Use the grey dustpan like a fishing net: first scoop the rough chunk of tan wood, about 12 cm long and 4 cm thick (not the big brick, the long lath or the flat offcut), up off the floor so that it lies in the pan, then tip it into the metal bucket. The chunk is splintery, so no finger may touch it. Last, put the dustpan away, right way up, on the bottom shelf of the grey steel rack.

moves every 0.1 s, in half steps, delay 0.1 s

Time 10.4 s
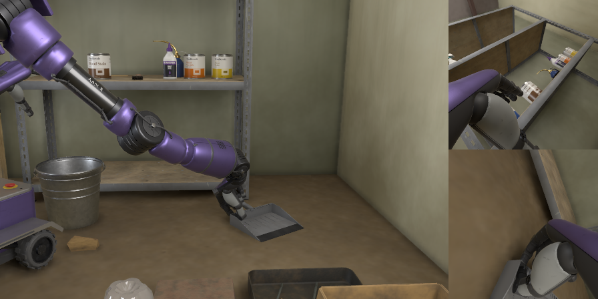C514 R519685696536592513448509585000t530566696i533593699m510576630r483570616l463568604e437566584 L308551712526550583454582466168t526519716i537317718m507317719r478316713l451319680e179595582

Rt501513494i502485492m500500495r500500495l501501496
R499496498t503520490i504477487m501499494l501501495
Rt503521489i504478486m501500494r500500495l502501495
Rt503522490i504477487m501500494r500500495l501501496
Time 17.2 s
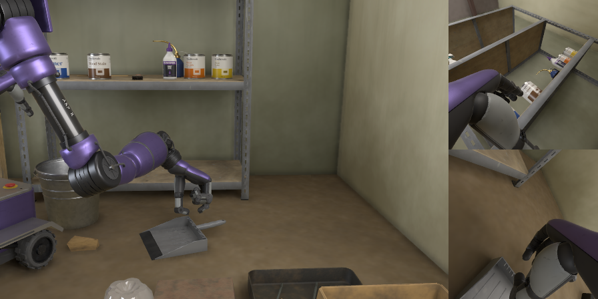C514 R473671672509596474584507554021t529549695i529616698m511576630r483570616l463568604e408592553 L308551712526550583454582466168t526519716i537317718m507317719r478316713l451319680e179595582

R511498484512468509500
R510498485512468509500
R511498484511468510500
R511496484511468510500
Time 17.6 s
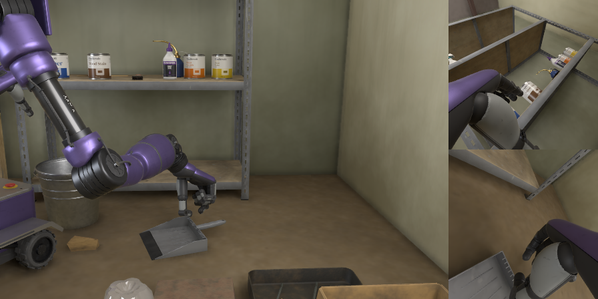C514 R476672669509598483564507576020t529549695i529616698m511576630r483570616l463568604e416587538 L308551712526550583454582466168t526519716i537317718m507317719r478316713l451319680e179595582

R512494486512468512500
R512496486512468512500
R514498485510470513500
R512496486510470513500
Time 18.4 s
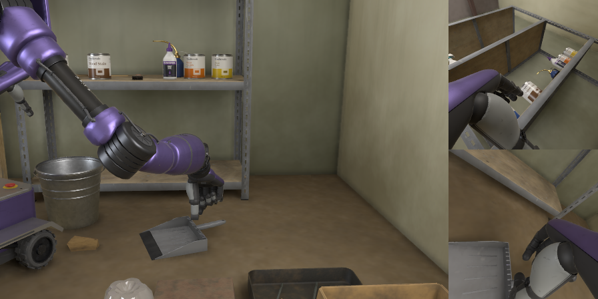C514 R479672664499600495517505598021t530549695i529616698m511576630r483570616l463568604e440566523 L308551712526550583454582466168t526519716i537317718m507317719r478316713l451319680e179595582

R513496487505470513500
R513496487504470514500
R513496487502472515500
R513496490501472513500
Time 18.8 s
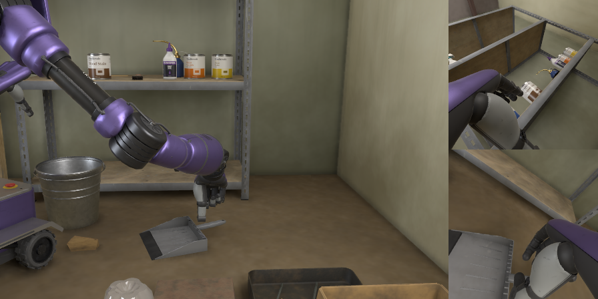C514 R481671662491600496491503600020t530549695i529616698m511576630r483570616l463568604e446560527 L308551712526550583454582466168t526519716i537318718m507317719r478316713l451319680e179595582

R511498491498472513500
R508498490497474511500
R507496491498478508500
R506496494497484507500
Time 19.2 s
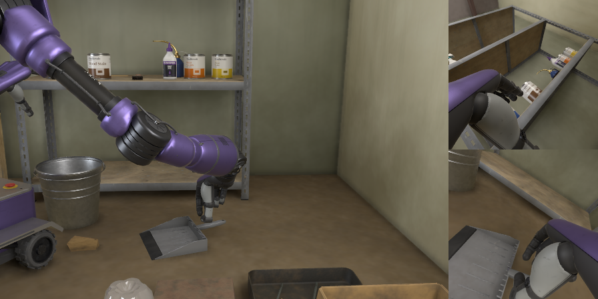C514 R483671659483598494469500595020t530549695i529616698m511576630r483570616l463568604e448561538 L308551712526550583454582466168t526519716i537317718m507317719r478316713l451319680e179595582

R505496497498490504500
R501498497498494501500
R499498498
hold
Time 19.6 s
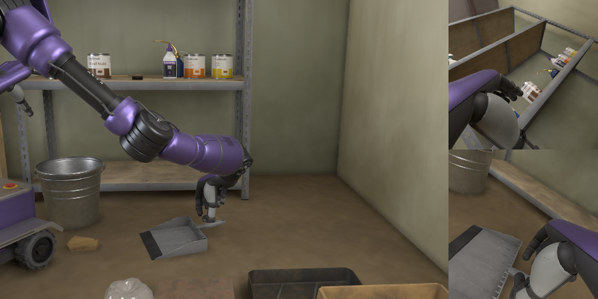C514 R483671659481598493462500593020t530549695i529616698m511576630r483570616l463568604e449560545 L308551712526550583454582466168t526519716i537318718m507317719r478316713l451319680e179595582

hold
hold
hold
hold
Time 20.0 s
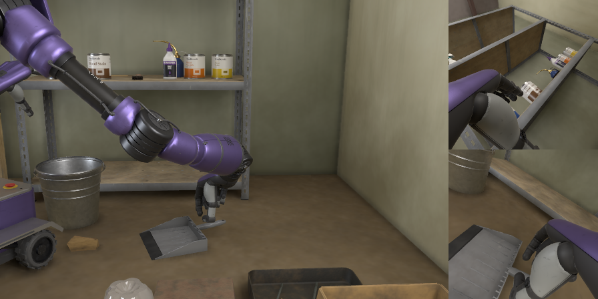C514 R483671659481598492462500593020t530549695i529616698m511576630r483570616l463568604e449560545 L308551712526550583454582466168t526519716i537317718m507317719r478316713l451319680e179595582

R499498498
hold
hold
R500508500t500503500i500497500
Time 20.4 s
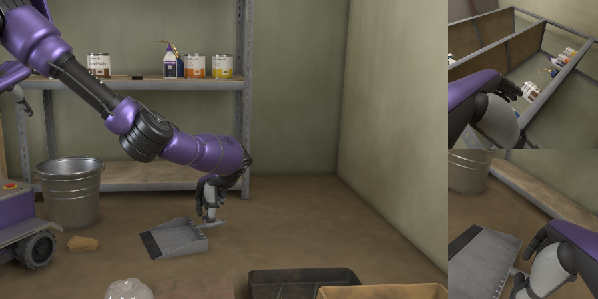C514 R483671659482598492462500593020t530549695i529616698m511576630r483570616l463568604e449560544 L308551712526550583454582466168t526519716i537317718m507317719r478316713l451319680e179595582

R500518500i500498499m500500499r500500499
R499534498t500508498i501492497m500500496r500501496l500501497
R502542499500500500500t500499500i500499500m500501500r499500500l501500500
R501544502t500503499i500495499m500500499r500500499l500500499
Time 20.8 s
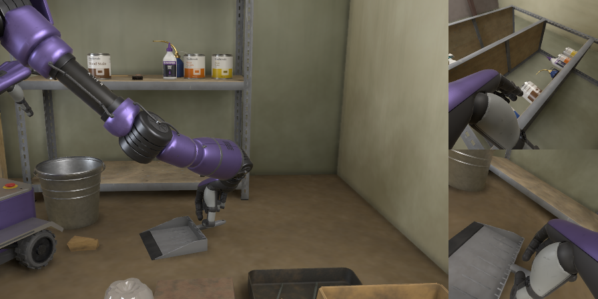C514 R483675658481598492462500593015t530553695i530613697m511576628r483570614l463569603e448562547 L308551712526550583454582465168t526519716i537317718m507317719r478316713l451319680e179595582

R500540500t500499501i500499502m500501503r500500502l500499502
R500532500t500503501i500496501l500500501
R500524500t500506501i501493501
R499516498t500501500i500498499
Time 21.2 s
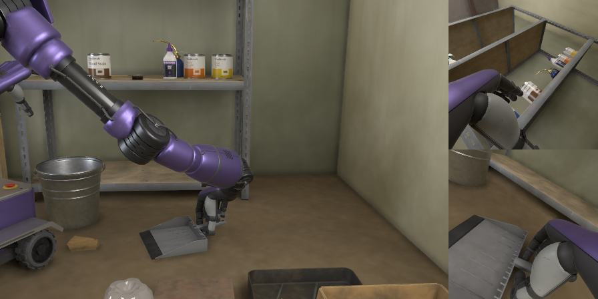C514 R484685659480598492462500593013t530554695i530611698m511576628r483570615l463568604e445565555 L308551712526550583454582465168t526519716i537318718m507317719r478316713l451319680e179595582

R496512498t500506498i501493497m500500498r500500497l501500497
R496508498t501513495i502487494m500500495r500500495l501501495
Rt502521492i503480491m500500495r500500495
Rt502520492m500500495r500500495l501501496
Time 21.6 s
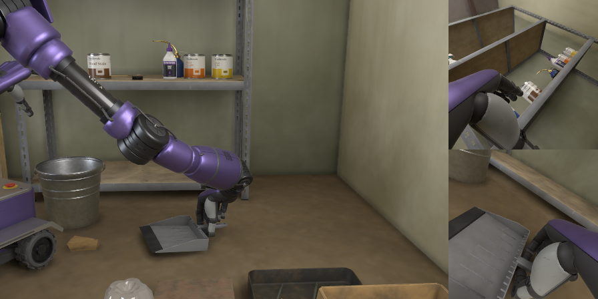C514 R484687659481598492462500593003t530560694i531602695m511576624r483570611l463569600e444565556 L308551712526550583454582466168t526519716i537317718m507317719r478316713l451319680e179595582

Rt502521493i503482492m500500495r500501495l501501496
Rm500500495r500501495l501501496
Rm500500495r499501495l500501496
Rm500500495r499501495l500501496
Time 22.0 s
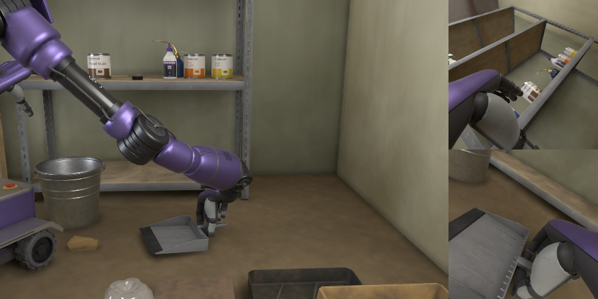C514 R484687659481598492462500593002t530561694i531602696m511576618r483571606l463571595e444565555 L308551712526550583454582466168t526519716i537317718m507317719r478316713l451319680e179595582

Rm500500495r499501495l500501496
Rm500501496r500501496l500501496
Rm500502497r500502497l500501497
hold
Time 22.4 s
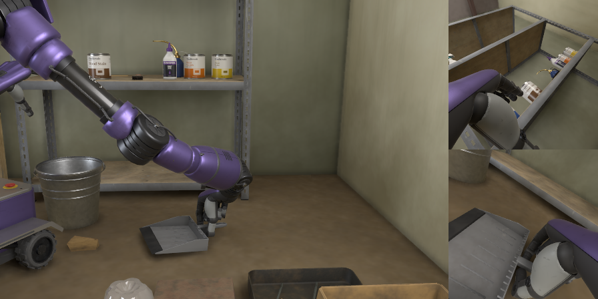C514 R484687659481598492462500593002t530561694i531602696m511577612r483572600l462572590e444565555 L308551712526550583454582466168t526519716i537317718m507317719r478316713l451319680e179595582

Rm500501498r499503499l500501499
hold
R497496499498500501500
R499490498498500504500
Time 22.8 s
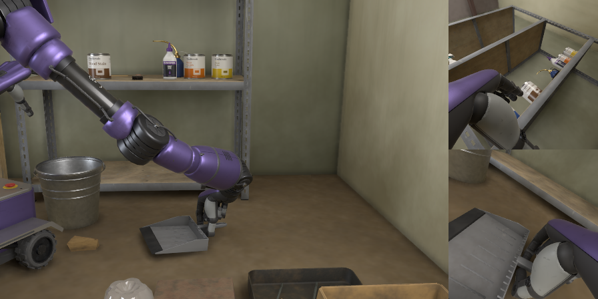C514 R484687659481598492462500593003t529561694i531602696m511579609r482574598l461573589e444565555 L308551712526550583454582466168t526519716i537317718m507317719r478316713l451319680e179595582

R499480498497500507500
R499468494496502509500e511486526
R495458484497508511500i504480490r500501499
R492452472496514509500
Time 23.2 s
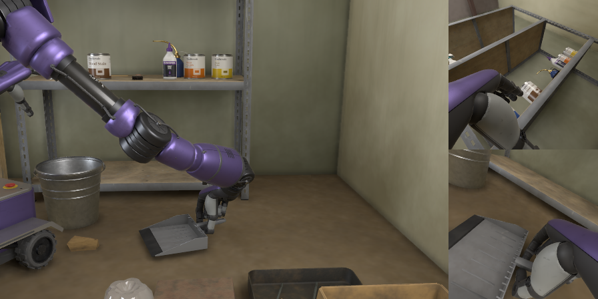C514 R483683658476597490464501593003t529561695i531603697m511579609r482575598l461573589e446564556 L308551712526550583454582466168t526519716i537317718m507317719r478316713l451319680e179595582

R485460455497518507500e509488429
R481468449500520504500e506486413
R479474445502522503500e498488410
R476480444502522503500e491490415
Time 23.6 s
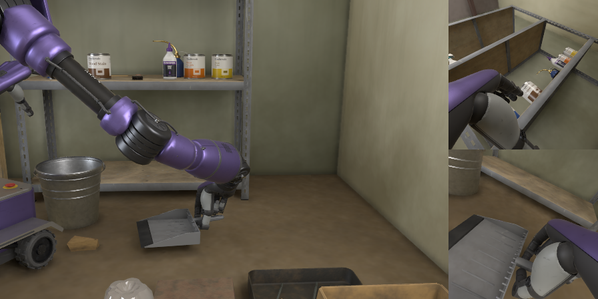C514 R479675649475596492477502597003t529561695i531603696m511579609r482575598l461573589e448559536 L308551712526550583454582465168t526519716i537318718m507317719r478316713l451319680e179594582

R476484444502520503500e491486422
R476486444502520503500e492482428
R477486446501520502500e492476432
R477484446499520503500e493472437 L499498498
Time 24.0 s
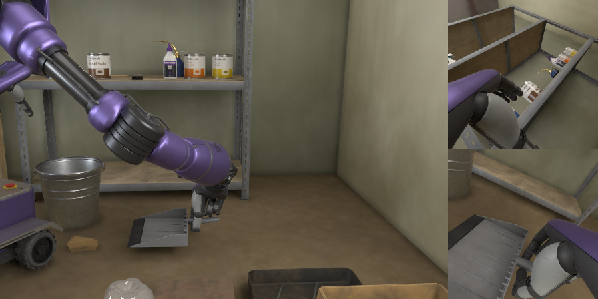C514 R474671638476597498494500600003t529561695i531603696m511579609r482575598l461573589e447553512 L308551712525550583453582466168t526519716i537317718m507317719r478316713l451319680e179595582

R474486445499520503500e496468442
R473488446498520501500
R471488447498520501500
R472486449497518502500
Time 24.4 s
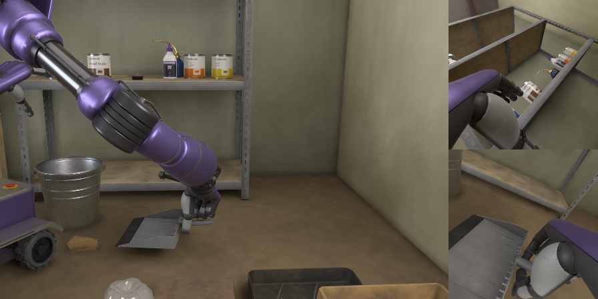C514 R469668627479598503512499599003t529561695i531602696m511579609r482575598l461573589e446541494 L308551712525550583454582466168t526519716i537317718m507317719r478316713l451319680e179595582

R471490447497518502500
R473492451497518502500
R471492452496516500500
R468492454496516500500
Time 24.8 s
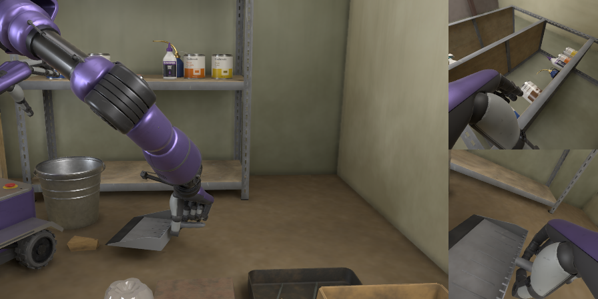C514 R463666616482598507527499596003t529561695i531602696m511579609r482575598l461573589e447527482 L308551712525550583454582466168t526519716i537317718m507317719r478316713l451319680e179595582

R463492454496518500500e441530452
R461494454496520500500e436534455
R458494453496522500500t504520491e430532453
R451494445496526500500e416532450
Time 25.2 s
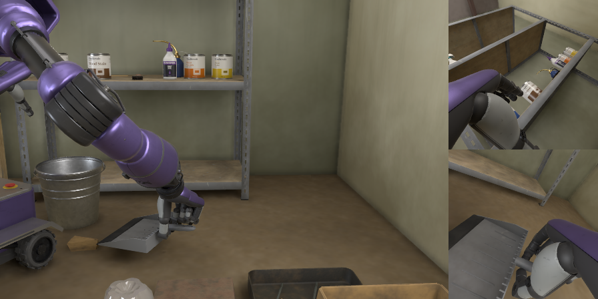C514 R456664606485599508542499591003t529561695i531602696m511579609r482575598l461573589e432531467 L308551712525550583454582465168t526519716i537317718m507317719r478316713l451319680e179594582

R446492437495528499500e404526445
R442492434495530496500e400522450
R438496432493532497500e402516456
R435496430495532499500e402508461
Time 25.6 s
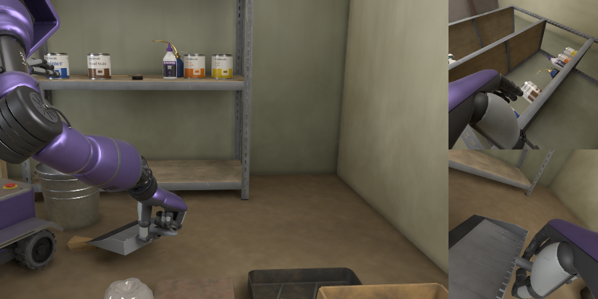C514 R444662591491599509563499578003t529561695i531603696m511579609r482575598l461573589e405537452 L308551712525550583453581465168t526519716i537318718m507317719r478316713l451319680e179595582

R436494431495532499500e415498467
R435498434493532500500e437492477
R440500443493528500500e451494485
R451500453494524501500e450502490
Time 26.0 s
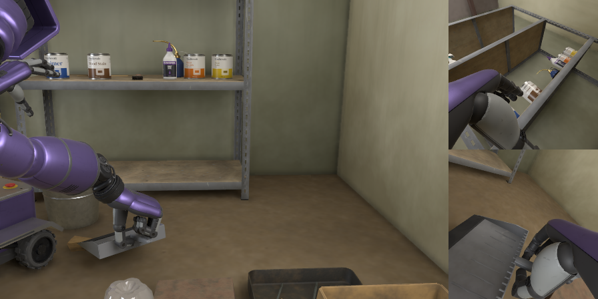C514 R431660577496600508580499559003t529561695i531602696m511579609r482575598l461573589e379537442 L308551712525550583453581465168t526519716i537317718m507317719r478316713l451319680e179595582

R464500463494518501500e450512498
R474500476495510503500e464516505
R483502487498506504500e479516508
R492502495e504510507
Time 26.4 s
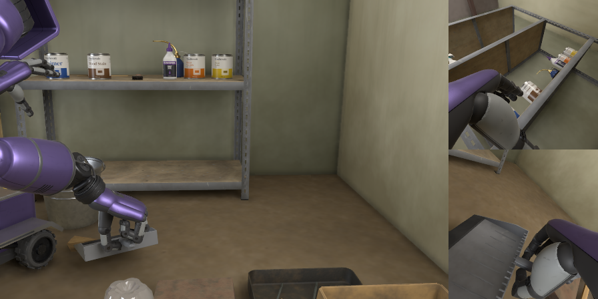C514 R424660569498600505587499549003t529561695i531602696m511579609r482575598l461573589e362538440 L308551712525550583454582465168t526519716i537317718m507317719r478316713l451319680e179595582

Re519506505
hold
hold
hold
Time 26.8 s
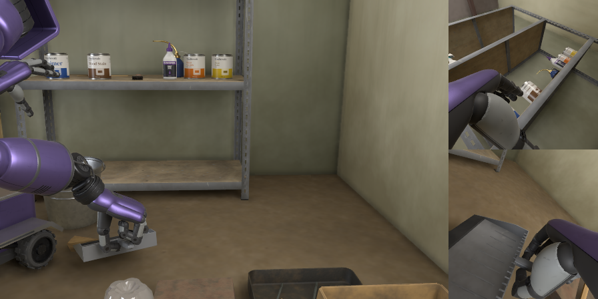C514 R424660569497600505588500548003t529561695i531602696m511579609r482575598l461573589e360539440 L308551712526550583454582466168t526519716i537318718m507317719r478316713l451319680e179595582

hold
hold
R498498501
hold
R500498500
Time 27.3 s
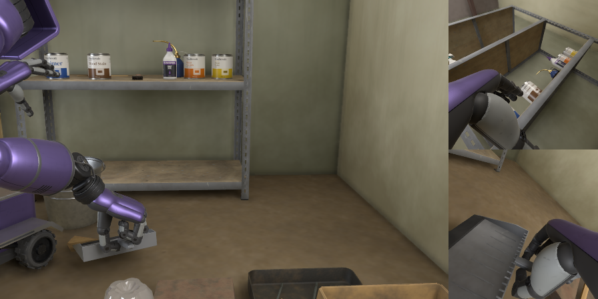C514 R423660569497600504587500548003t529561695i531602696m511579609r482575598l461573589e361539441 L308551712526550583454582466168t526519716i537317718m507317719r478316713l451319680e179595582

hold
hold
R498500501
R495506508500500500500
R492514514495500499500
